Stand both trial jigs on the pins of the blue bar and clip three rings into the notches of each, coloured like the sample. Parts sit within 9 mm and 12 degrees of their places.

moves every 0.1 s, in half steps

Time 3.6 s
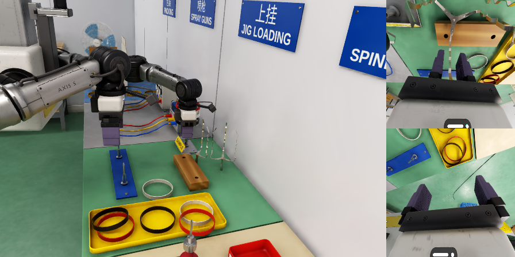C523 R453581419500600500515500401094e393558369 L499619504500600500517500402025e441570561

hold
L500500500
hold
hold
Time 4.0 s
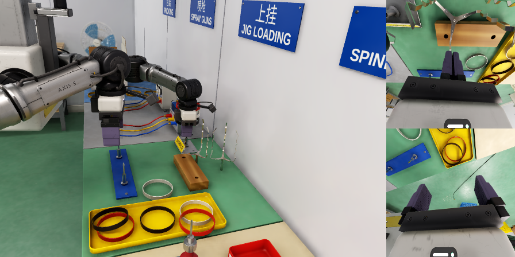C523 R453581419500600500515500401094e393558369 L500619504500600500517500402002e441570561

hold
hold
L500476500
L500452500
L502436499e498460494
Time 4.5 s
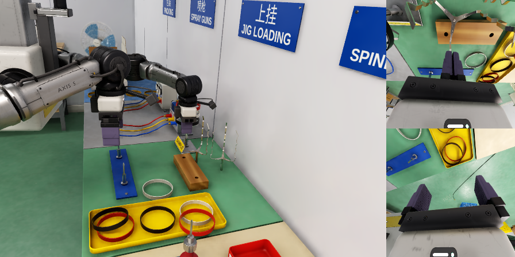C523 R453581419500600500515500401094e393558369 L499614504500600500517500402001e441567561

L500436500e498462494
L500458500e497476497
Le499488498
L500500500
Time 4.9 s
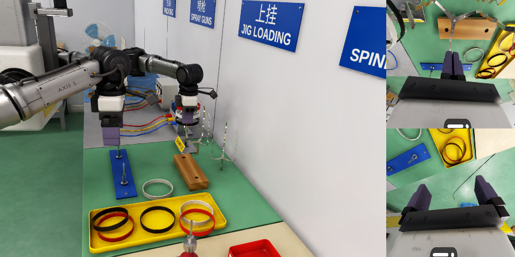C523 R453581419500600500515500401094e393558369 L500605504500600500517500401001e440562561

hold
L496496501500502500500
L474476506500508500500
L448456512500516500500
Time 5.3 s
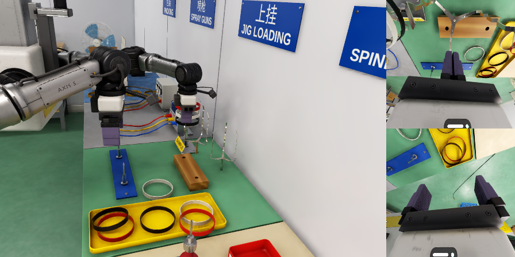C523 R453581419500600500515500401094e393558369 L497603504500600500515500401001e440560563

L426448517500524500500
L414452518500528500500
L407460519501532502500
L406466520501536502500
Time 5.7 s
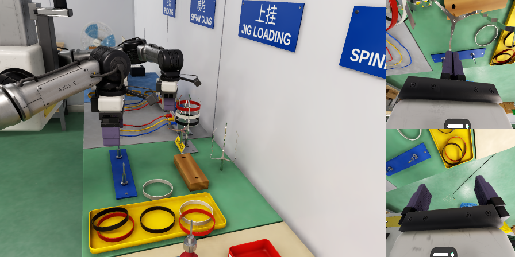C523 R453581419500600500515500401094e393558369 L480593508501600500495500400001e440554579

L404474519498538501500e490480560
L406482520498536501500
L406488520500536503500
L404492519501536502500
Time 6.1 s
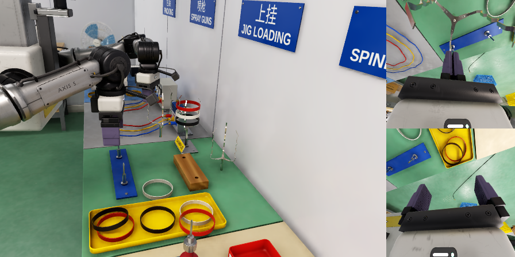C523 R453581419500600500515500401094e393558369 L460589512501600500468500405001e438551591

L401496519501536502500
L400500520498536501500
L398506521498534501500e493500529
L400510520501532502500e493496524
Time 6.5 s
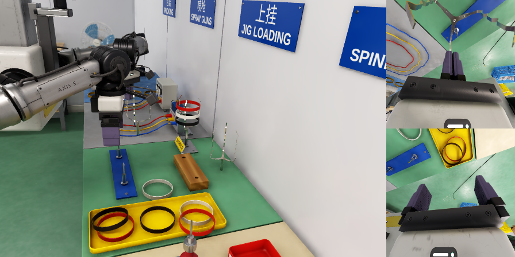C523 R453581419500600500515500401094e393558369 L441588516501600499448500415001e436550598

L409514518501526502500
L425516515500520503500
L455510508
L484504503
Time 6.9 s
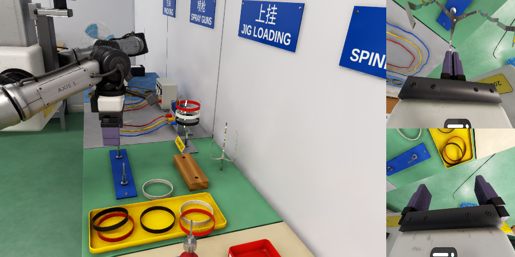C523 R453581419500600500515500401094e393558369 L423591519500600500434500425001e435551600

L499502498500500500500
hold
L500500500
L498500501
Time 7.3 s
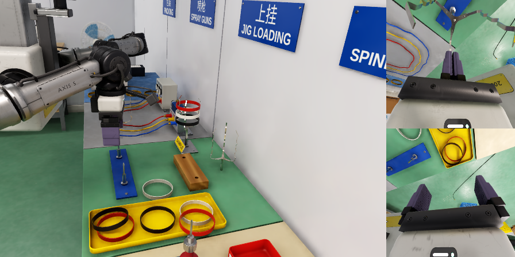C523 R453581419500600500515500401094e393558369 L423592519500600500434500425001e435551600

L498506501
L498514501
L498520501
L500520500
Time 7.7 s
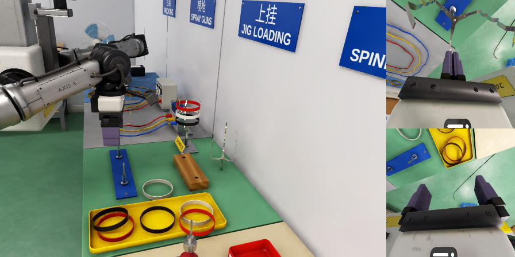C523 R453581419500600500515500401094e393558369 L422594520500600500434500425001e436552600

L500522500
L500528500
L500538500
L500544500
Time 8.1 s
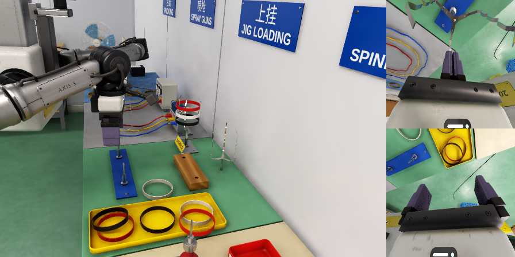C523 R453581419500600500515500401094e393558369 L423600520500600500434500425001e436556600

L500538500
L500526500
L500514500
hold
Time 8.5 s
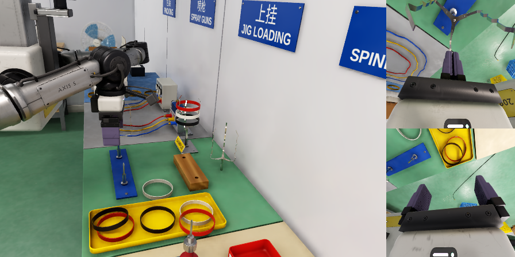C523 R453581419500600500515500401094e393558369 L423607520500600500434500425001e437560600

hold
hold
R522482523500498500460 L500500500500500500519
R546464547500496500460e552442529
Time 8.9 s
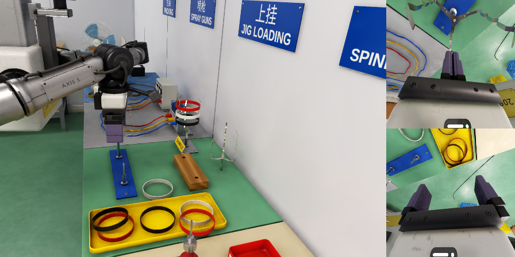C523 R456578422500600500516500401094e394555370 L422607520500600499434500425001e437560600

R564462566500496500460e571428545
R572476575500496500500e573428554
R575488579500494500460e573434561
R576498580502492499460e574448566 L500494500
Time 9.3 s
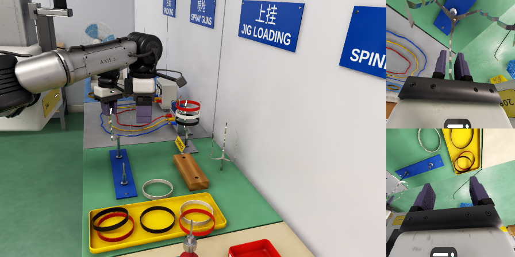C523 R471574438499600500520500402069e410540382 L422607520500600500434500425020e437560600

R576508580502492499460e571458568 L501462502
R576516580502492499463 L501426504
R575522579499492498500 L500408518
R575528579499492498500 L500410538
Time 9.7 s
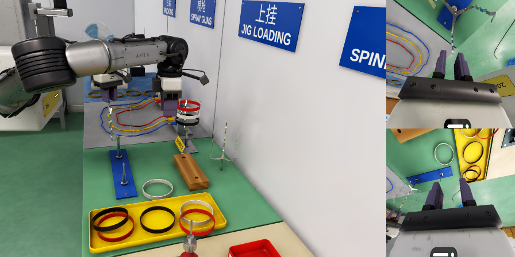C523 R485577453499600500525500403038e426533398 L423593521500600499433500425020e435552602

R573534577502492499500 L499424565
R572538575502492499500e563504580 L498442589
R572540573500492497500e558508584 L498458602
R571542571499492498500e557520585 L498470605500500500500
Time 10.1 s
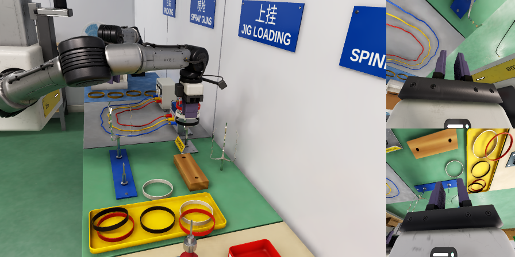C523 R503585472500600500531500405028e440534416 L422579541500600499433500425020e426547620

R570546570500492500500e555532587 L498482608
R568550571502494499500e552534592 L497492611
R568552571500494497500 L499502612
R566554568499494498500 L499508612
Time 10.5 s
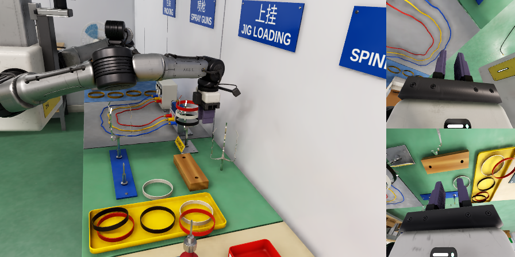C523 R517596488500600500536500407028e451542436 L422578565500600499433499425020e410552641

R558552558 L499516609
R548546546499496498500 L499522607
R527526524 L499526597e407532560
R511508507 L499528578
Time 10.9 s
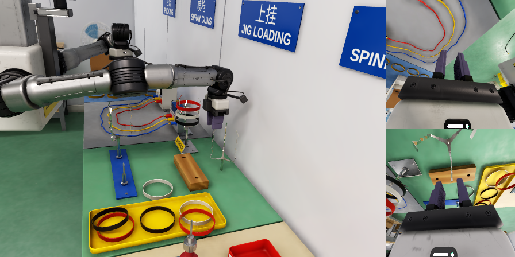C523 R525604496500600500538500408028e457551452 L421582587500600499434499425020e390560657

L500520544
R502500496
L501500502
hold
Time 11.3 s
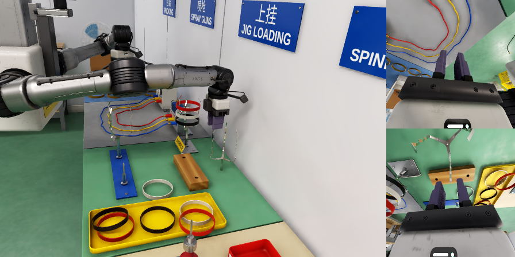C523 R525604496500600500538500408028e457552452 L421584591500600499433500425020e384563660

R500504500
R500522500
R500540500
R500554500e503518500
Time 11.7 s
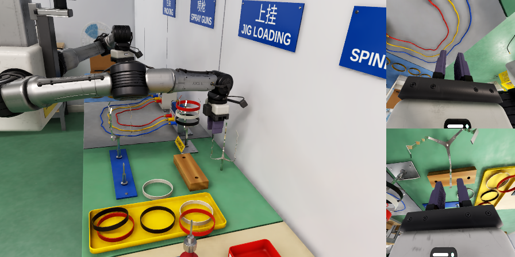C523 R525610496500600500538500408028e457554452 L421584591500600499434500425020e384563660

R500554500
R500544500
R500532500500500500472
R500516500
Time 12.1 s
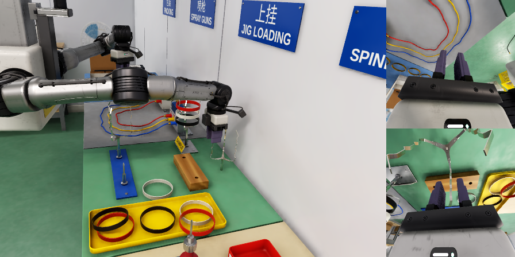C523 R525618496500600499538499408028e458558452 L421584591500600499434500425020e384562660

R500508500
hold
hold
hold
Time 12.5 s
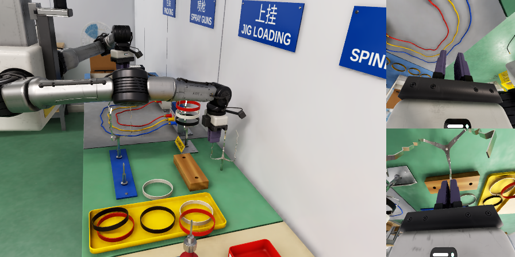C523 R525619496500600499538499408002e458558452 L421584591500600499434500425020e384562660

hold
hold
hold
R500476500
R500450500
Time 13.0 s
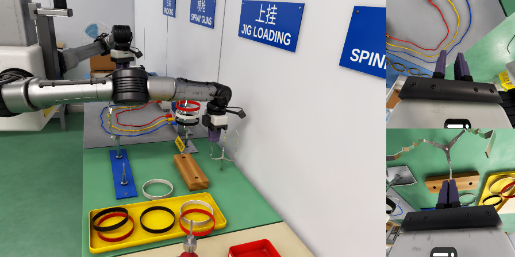C523 R525617496500600499538499408001e458558452 L421584591500600499434500425020e384562660

R502434499
R502436499
R500460500
hold
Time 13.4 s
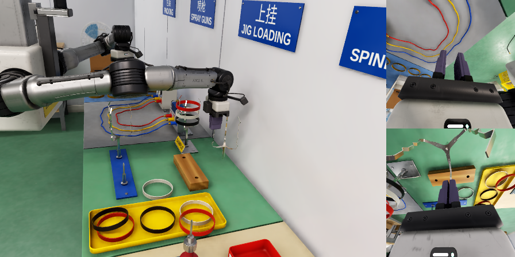C523 R525606496500600500538499408001e457552452 L421584591500600499434500425020e384562660

hold
hold
R500500500
R486488493500496500500
R462468482500490500500e484460449
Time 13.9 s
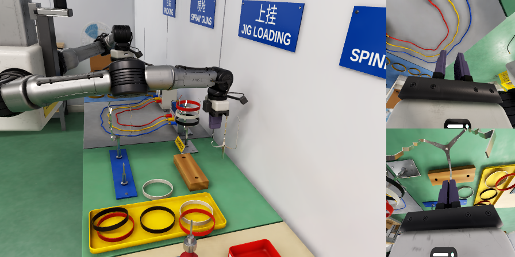C523 R524604496500600499539499408001e457551450 L421584591500600499434500425020e384562660

R441454468502482499500e475444422
R426452460500476500500e465444410
R418458456501472502500
R412464456501468502500
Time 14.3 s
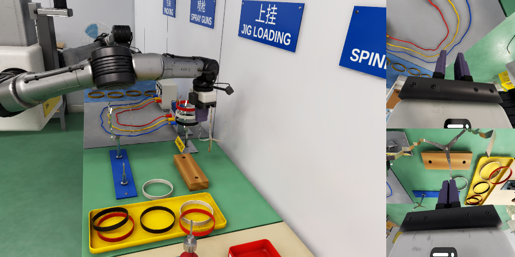C523 R510595488501600500554500416001e450540432 L421584591500600499434500425020e384562660

R411470454500466500500
R409476455498466501500e453480417
R411482454500464503500e452486423
R408486454500464503500e449492422
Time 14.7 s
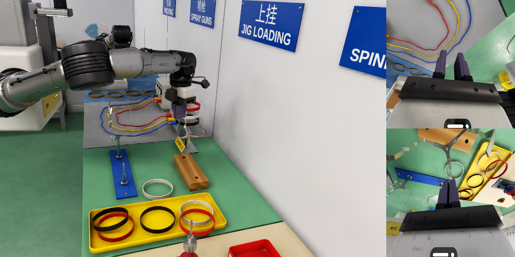C523 R491590478501600500573499432001e440536414 L421584591500600499434500425020e384562660

R408490454500464500500e448500424
R408494454500464500500e446506428
R407498452500464503500e445514429
R407502452500466503500e443520430
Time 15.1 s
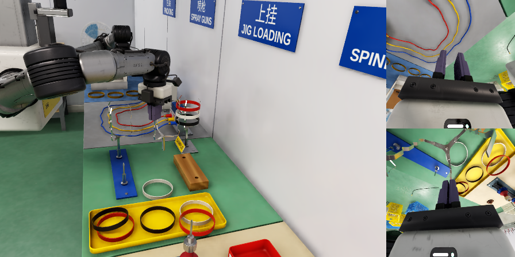C523 R471588468501600500589499454001e429537398 L421584591500600499434500425020e384562660

R410504453500468500500e441524434
R410508453500470500500e440530436
R412512456498474501500e442534442
R421516461500480503500e447534451
